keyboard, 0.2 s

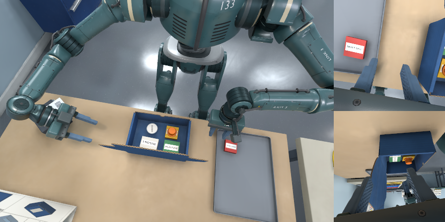R -271 584 186, 76 64 -13, 6 13 99, 60. L 201 632 189, -4 98 -20, -97 0 23, 40. Base. Camera 757, 1 91 41, 100 -1 0

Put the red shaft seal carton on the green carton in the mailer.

L> d41 f12 s5 e1
